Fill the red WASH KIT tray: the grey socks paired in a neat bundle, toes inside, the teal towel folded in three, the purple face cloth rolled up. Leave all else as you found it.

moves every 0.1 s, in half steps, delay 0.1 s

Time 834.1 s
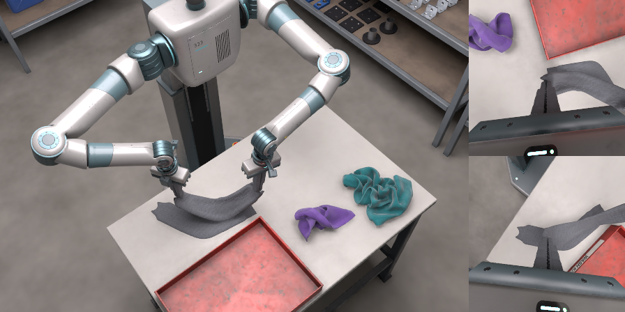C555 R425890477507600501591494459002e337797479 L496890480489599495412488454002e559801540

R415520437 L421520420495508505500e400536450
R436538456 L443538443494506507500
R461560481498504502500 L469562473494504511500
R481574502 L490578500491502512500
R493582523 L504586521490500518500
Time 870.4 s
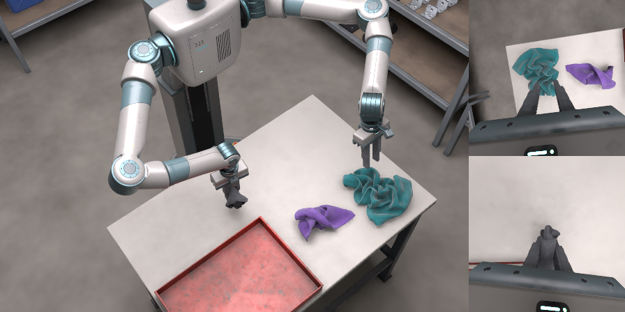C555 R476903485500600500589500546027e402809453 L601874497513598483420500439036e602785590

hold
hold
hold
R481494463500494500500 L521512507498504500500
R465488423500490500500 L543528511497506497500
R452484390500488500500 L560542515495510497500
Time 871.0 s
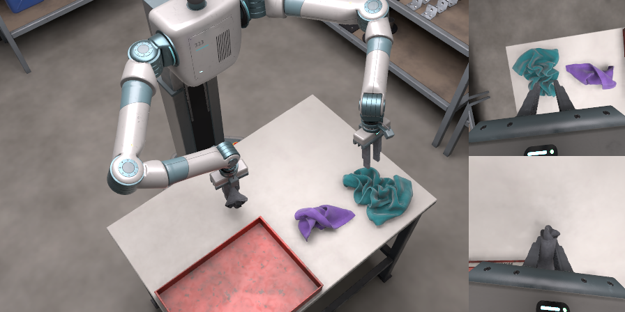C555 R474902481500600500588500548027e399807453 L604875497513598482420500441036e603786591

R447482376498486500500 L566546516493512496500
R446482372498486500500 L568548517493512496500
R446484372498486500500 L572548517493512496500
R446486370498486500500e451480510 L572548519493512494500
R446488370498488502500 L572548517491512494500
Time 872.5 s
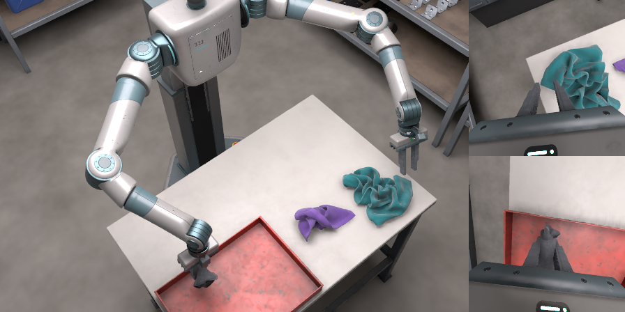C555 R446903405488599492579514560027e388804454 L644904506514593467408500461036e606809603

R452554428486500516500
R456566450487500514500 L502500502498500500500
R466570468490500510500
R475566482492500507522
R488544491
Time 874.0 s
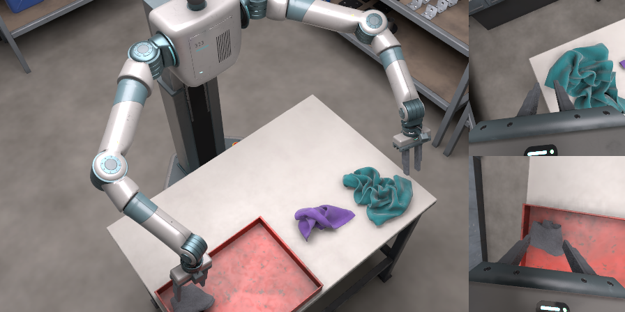C555 R441899395486599489579517559085e388802454 L646905506514593465408500462036e606810604

R506444509e494480501
hold
hold
L500496502
R500496502
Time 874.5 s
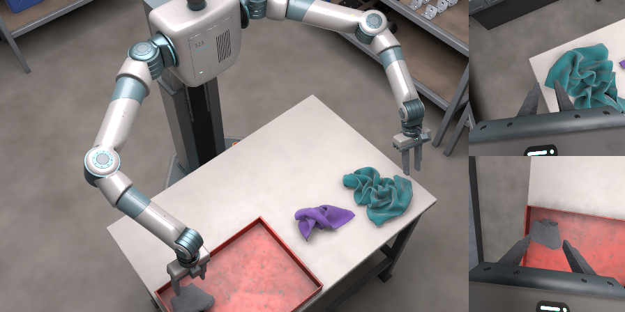C555 R442893396489599492579514560085e386799454 L646905506514593465408500462036e606810604

hold
hold
L498498502
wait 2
R500496502 L500510498502484500500
L505524497505470503500
L508534493507458506500
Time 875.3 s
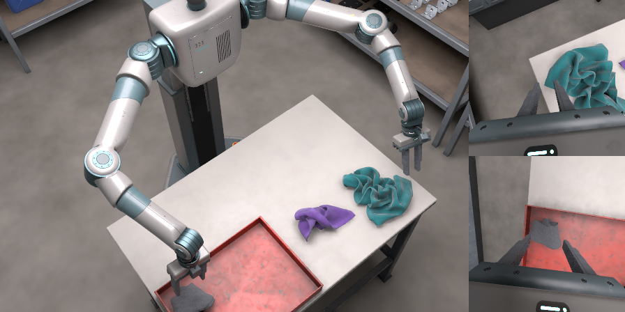C555 R442892396489599492579514560085e386799454 L646906506515593466409500459036e606810602

L509538494509452506500
L508538493509450506500
L508540493507450506500
L507542495507454504500
L507544497505462503500
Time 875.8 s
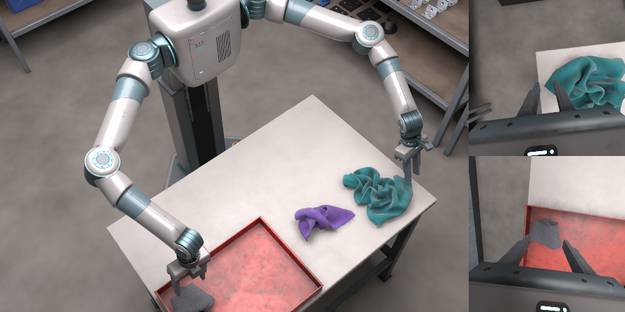C555 R442892396489599492579514560085e386799454 L648914504520595477427499432036e601815590

L504546499503474503500e463540441
L502548500
L500536502
L499524504
L497510503500498498500
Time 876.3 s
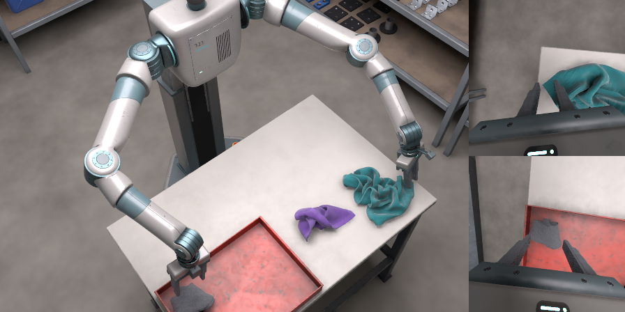C555 R442892396489599492579514560085e386799454 L649922504521596482437499422036e597821584

hold
L497508503502500500463
hold
R502498502
hold
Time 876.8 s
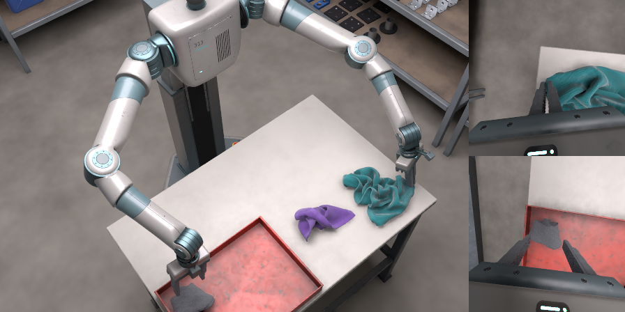C555 R441892396489599492579514560085e386799454 L648922503521596482438499422004e596821583

L500504510
L494478511
L485448511
L478418510
L472404506e526430530
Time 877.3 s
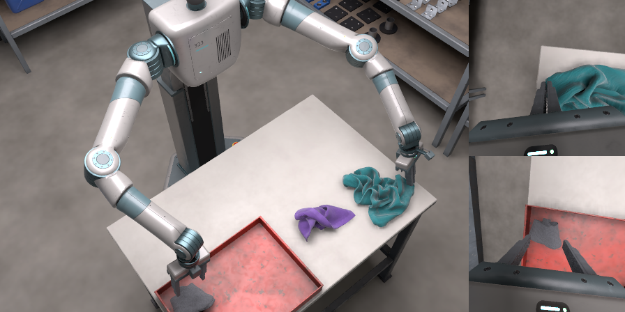C555 R442893396489599492579514560085e386799454 L647919504522596483438500422004e599816587

L478424508500500500500e517444518
L487454505e505470503
hold
hold
hold
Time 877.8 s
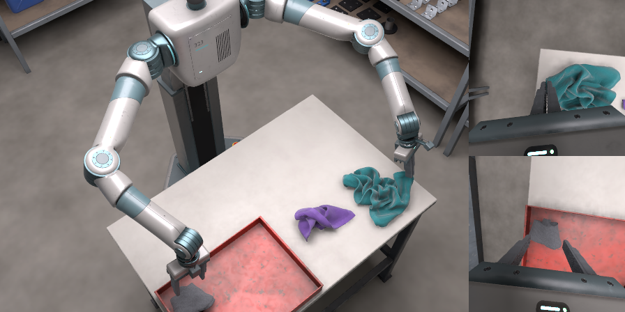C555 R442892396489599492579514560085e386799454 L644908504522596483438500422004e602809590

hold
R512482529511510498497 L476460505502512498500
R527468555522520494500 L456422507504526499500
R541454578530528492500 L437390509505536497500
R543450587533534491495 L430380512506540499500e519424535
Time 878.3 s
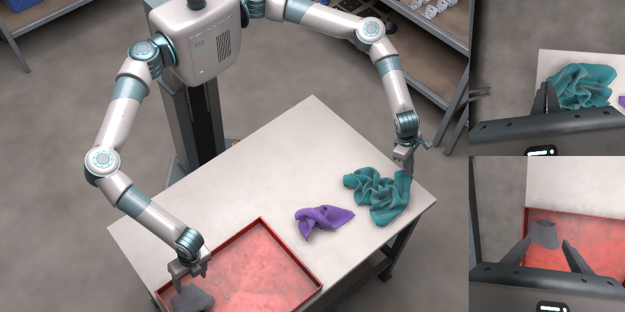C555 R444890400490600498583509556082e387798454 L641901504521596483432502426004e604802594

R544448591535534491500 L428378513508540500500e511420533
R544450589537534491500 L428376511508540500500
R546452590537534491500 L428376513509542498500
R546454592537534491497 L430376514509542498500
R547458594537536491500 L435374519509542498500e499430522
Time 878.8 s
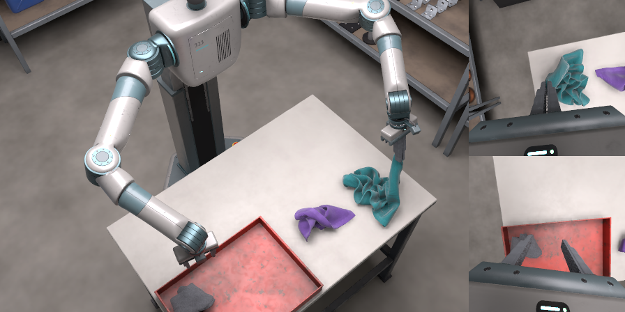C555 R453881417498597523593493535074e387797454 L627878506518597481415506447003e606787601

R547462596537536491500 L438374524511542498500
R547468596537536491500 L441372526511542498500
R549472598537534491500e489510504 L445374529511544496500
R549474598537534491500e485512505 L446374531511544496500
R551474599537534491497e487514503 L448374534509544496500
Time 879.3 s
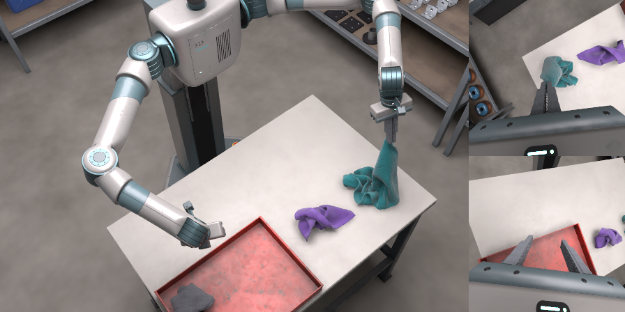C555 R462875436512589544598482509074e385798455 L616853510515597483404510474003e606774607

R549474598537534491500e480518506 L448372534509544498500
R551474599537536489500e476522507 L448372534511542498500
R548476600537536489500e472522508 L447374536511544496500
R549476598535536489500 L443378535511544496500
R549476598535534491500 L438388540511544496500
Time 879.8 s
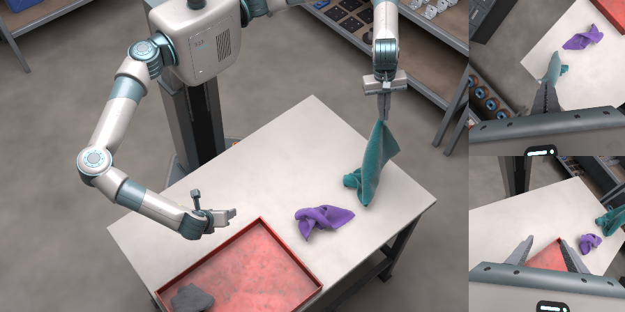C555 R472870455529575559596478481071e378801456 L606829516513598485401513503003e604762612

R551476599535534491500 L430398542511544498500
R551478599537536489500 L420412548510544500500e485456513
R551480599537536489500 L409426554512546503500e485460513
R549480598537536489500 L399442560511548504500e487466514
R549482598537534491500 L388454564513548505500e489472512
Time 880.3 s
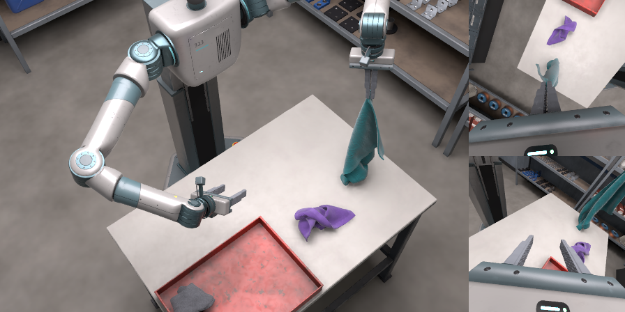C555 R482866474548558566586480454071e371806459 L591811524510599488407513533003e601753616

R549482598537534491500 L384462565513548505500e490476508
R551482599535536491500 L381466569513548505500e489476504
R551482599535536489500 L379466568513548507500e488476499
R549484598535536489500 L379468570513548507500e487474495
R549484598537536489500 L379468570513548507500e484472490
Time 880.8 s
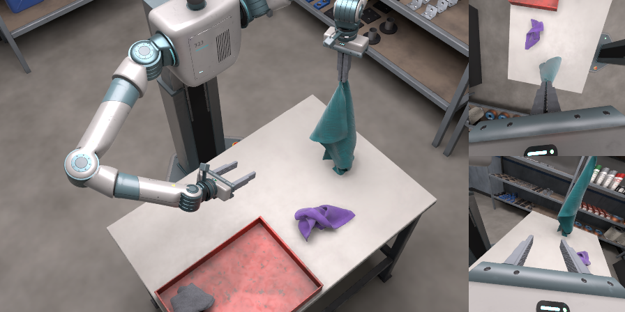C555 R492863493567539564572489431071e366812462 L568803537504600494422507562003e599748618

R546484594535534491500 L384470565513546505500
R532488568526524495500 L416478550509534504500
R518492539 L451486530
hold
R503498507502502498500
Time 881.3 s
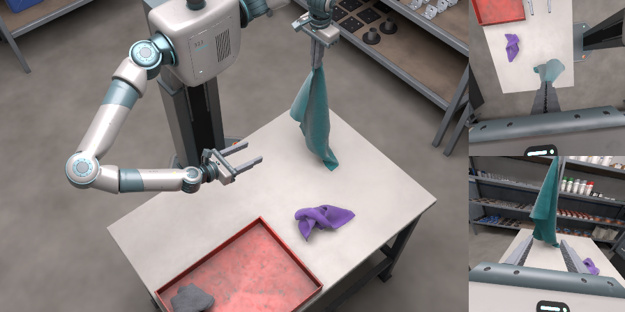C555 R499861506579525557558500419071e365818464 L551799546501600499439501579003e596744617

R501498504
hold
hold
hold
hold
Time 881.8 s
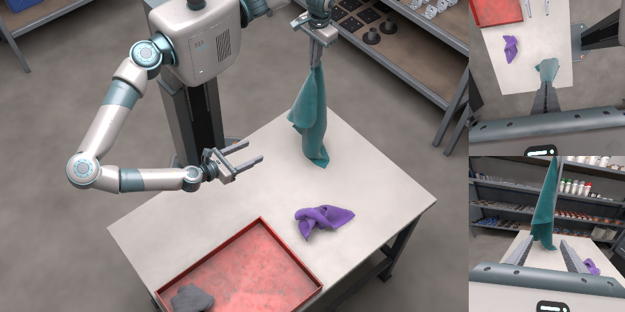C555 R499861507579524556558500418071e365819464 L550799547500600500439500579003e596744617

hold
hold
hold
hold
hold
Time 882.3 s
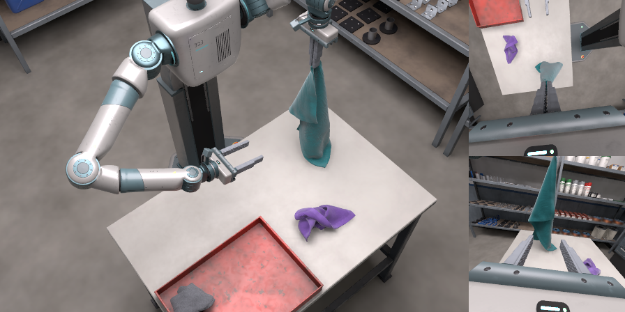C555 R499861507579524556558500418071e365819464 L550799547500600500439500579003e596744617

hold
hold
hold
hold
hold
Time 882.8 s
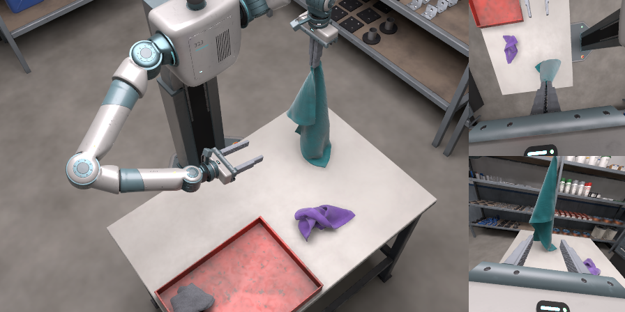C555 R499861507579524556558500418071e365819464 L550799547500600500439500579003e596744617

hold
hold
hold
hold
hold
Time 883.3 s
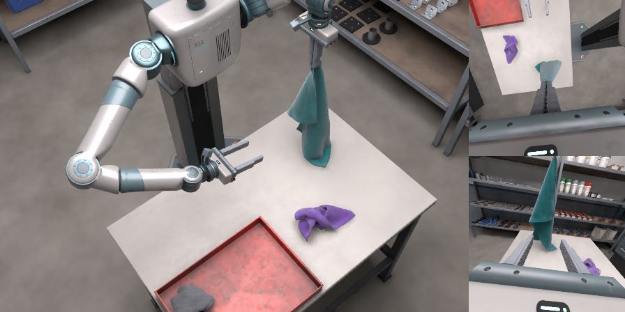C555 R499861507579524556558500418071e365819464 L550799547500600500439500579003e596744617

hold
hold
hold
hold
hold
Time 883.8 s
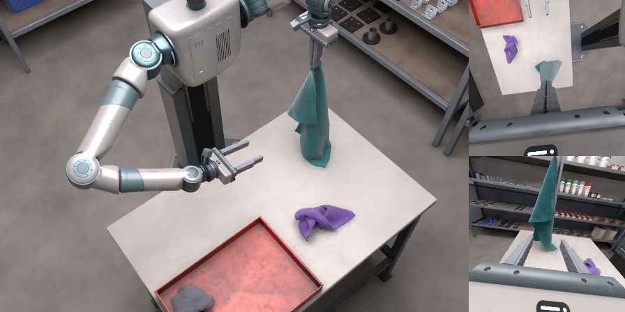C555 R499861507579524556558500418071e365819464 L550799547500600500439500579003e596744617

hold
hold
hold
hold
hold
L498498502500536500500
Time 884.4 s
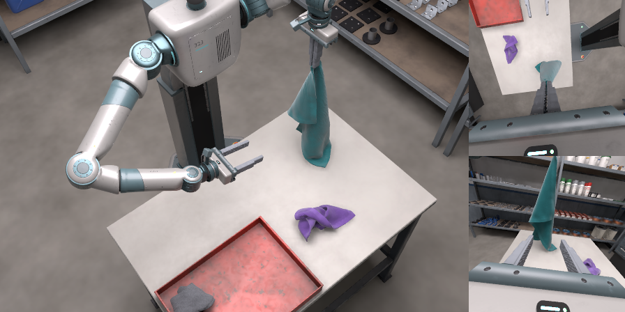C555 R499861507579524556558500418071e365819464 L550799547500600500439500579003e596744617

L498496502500570500500
L500496502502598500500e512528480
L502494502502608500500
L500494502500612500500
L499494504500614500500
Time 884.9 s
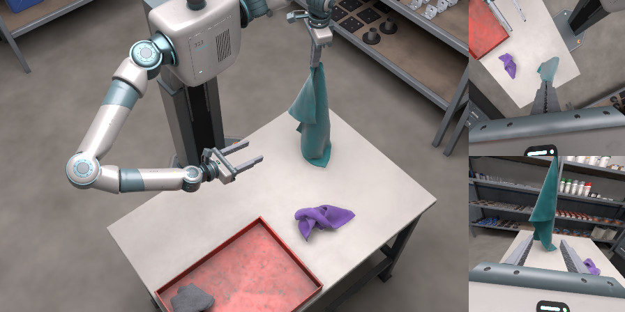C555 R499861507579524556558500418071e365819464 L550798546500600500492500600003e598749614

L499494504500614500500e510532480
L499494504500616500500e508524483
L499496504500616500500e502508492
L499494504498616500500
L499494504498614500500e500500500
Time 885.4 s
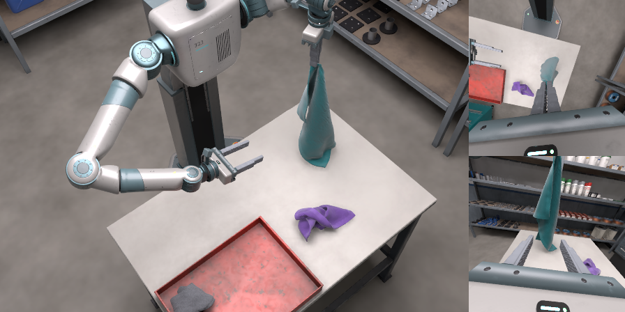C555 R499861507579524556558500418071e365819464 L550797546500600500564500577003e600753611

L499494504500614500500e500500498
L500494502500614500500e498498498
L500494502500616500500e498496498
L500494502500616500500
L499494504500610500500e504514489
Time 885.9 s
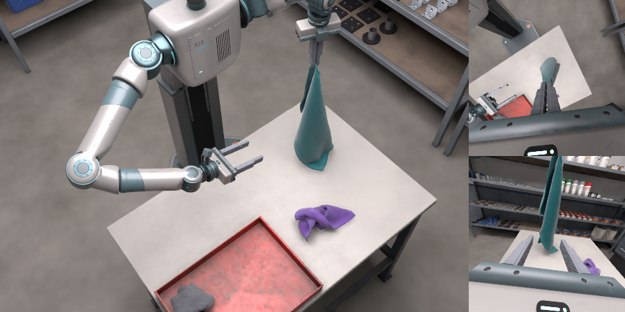C555 R499861507579524556558500418071e365819464 L550797546500600500599500510003e600752611

L499496504500580500500
L499498504500548500500
hold
hold
hold
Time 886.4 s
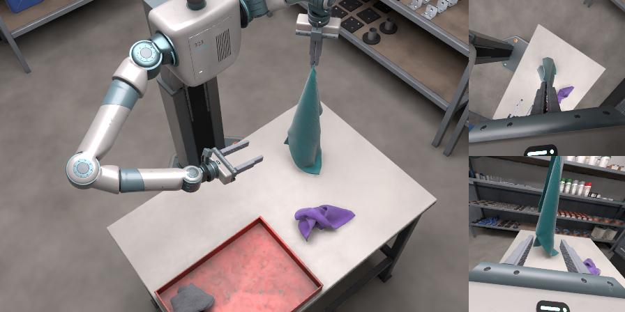C555 R499861507579524556558500418071e365819464 L550796546500600500597500475003e600754610

hold
hold
hold
hold
hold
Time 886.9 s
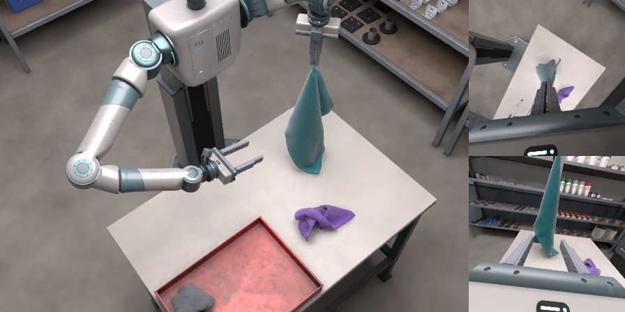C555 R499861507579524556558500418071e365819464 L550796546500600500597500475003e600754610

hold
hold
hold
hold
hold
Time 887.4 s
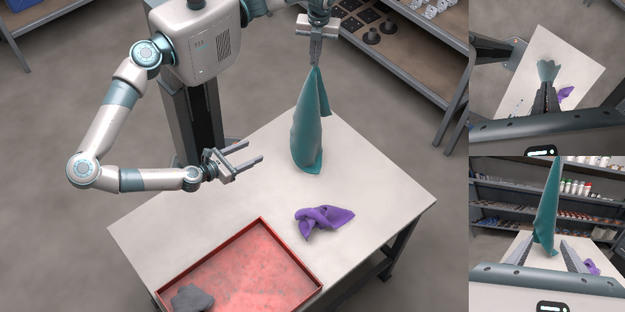C555 R499861507579524556558500418071e365819464 L550796546500600500597500475003e600754610

hold
hold
hold
hold
hold
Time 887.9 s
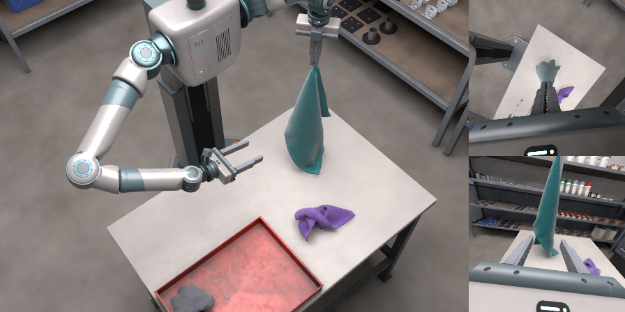C555 R499861507579524556558500418071e365819464 L550796546500600500597500475003e600754610

hold
hold
hold
hold
hold
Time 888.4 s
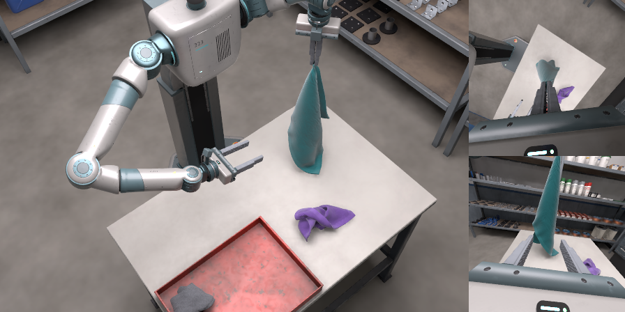C555 R499861507579524556558500418071e365819464 L550796546500600500597500475003e600754610

hold
hold
hold
hold
hold
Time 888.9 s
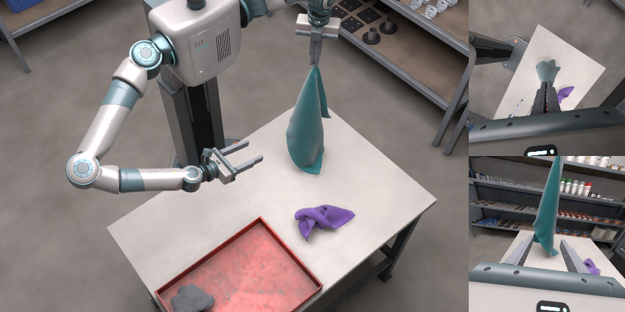C555 R499861507579524556558500418071e365819464 L550796546500600500597500475003e600754610

hold
hold
hold
hold
hold
